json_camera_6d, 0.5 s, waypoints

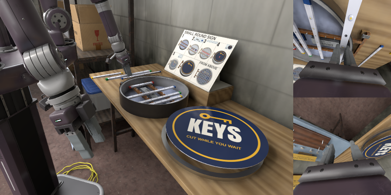R -135 120 471, 35 87 35, 26 -45 86, 50. L -108 -144 1121, 26 77 58, -50 -40 76, 17. Base. Camera 530, 2 -89 -46
{"right": {"position": [-0.135, 0.120, 0.471], "rotation": [-0.902, 0.205, 0.379, 0.258, -0.448, 0.856], "gripper": 0.050}, "left": {"position": [-0.108, -0.144, 1.121], "rotation": [-0.823, 0.493, -0.282, -0.503, -0.404, 0.764], "gripper": 0.017}, "base": [0.000, 0.000, 0.000]}

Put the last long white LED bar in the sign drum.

{"right": {"position": [-0.134, 0.121, 0.471], "rotation": [-0.903, 0.205, 0.379, 0.258, -0.448, 0.856], "gripper": 0.050}, "left": {"position": [-0.044, -0.106, 1.090], "rotation": [-0.829, 0.481, -0.284, -0.498, -0.406, 0.766], "gripper": 0.000}, "base": [0.000, 0.000, 0.000]}
